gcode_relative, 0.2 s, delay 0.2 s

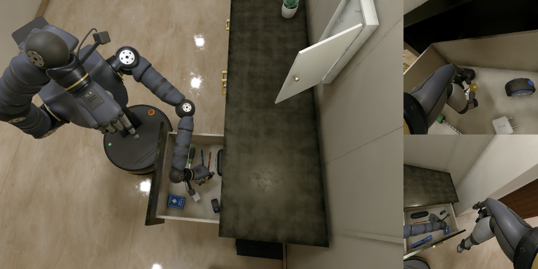R 478 67 762, 0 0 -100, 100 0 0, 72, tips 15 -12 123, 15 106 124, 6 43 74, -10 40 66, -22 39 60. L 644 162 100, 28 -2 -96, -13 -99 -1, 10, tips 17 -29 107, 18 -62 108, 6 -45 64, -10 -42 57, -21 -41 52. Camera 820 109 1285, -31 16 -94, 64 76 -8

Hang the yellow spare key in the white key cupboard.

T1 G91 G1 X0.0 Y0.0 Z0.0 A0.0 B0.0 C0.0 S71.5
T2 G91 G1 X0.0 Y0.0 Z0.0 A0.0 B0.0 C0.0 S6.8
T2 M100 (middle) 0.0 0.0 1.9
T2 M100 (ring) 0.0 0.8 1.9
T2 M100 (little) 0.0 0.0 1.9
